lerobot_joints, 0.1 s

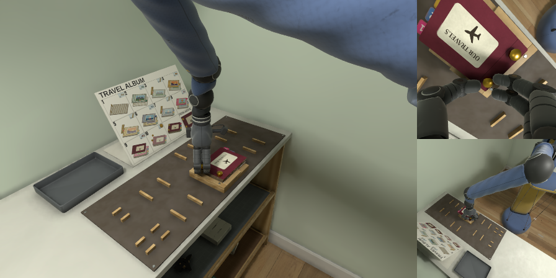R joints 108 12 128 100 46 10 52, 598 -706 44, 1 0 -100, -31 95 -1, 20, tips 0 -22 158, 15 21 160, -15 21 160. Torso joints 746. Base. Camera 358 16 633, 24 -81 -53, -96 -29 0
{"j1.pos": 107.5, "j2.pos": 11.6, "j3.pos": 128.3, "j4.pos": 100.2, "j5.pos": 46.0, "j6.pos": 9.5, "j7.pos": 52.0, "grip.pos": 13, "thumb_x.pos": 0.0, "thumb_y.pos": -21.7, "thumb_z.pos": 158.4, "index_x.pos": 15.2, "index_y.pos": 20.7, "index_z.pos": 160.3, "middle_x.pos": -15.2, "middle_y.pos": 20.6, "middle_z.pos": 159.8, "t1.pos": 746.1, "forward.pos": 0.0, "left.pos": 0.0, "turn_left.pos": 0.0}

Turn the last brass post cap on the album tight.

{"j1.pos": 104.8, "j2.pos": 9.7, "j3.pos": 125.0, "j4.pos": 99.9, "j5.pos": 50.8, "j6.pos": 7.8, "j7.pos": 28.0, "grip.pos": 12, "thumb_x.pos": 0.0, "thumb_y.pos": -21.6, "thumb_z.pos": 158.3, "index_x.pos": 15.2, "index_y.pos": 19.9, "index_z.pos": 160.2, "middle_x.pos": -15.2, "middle_y.pos": 19.6, "middle_z.pos": 159.8, "t1.pos": 746.2, "forward.pos": 0.0, "left.pos": 0.0, "turn_left.pos": 0.0}
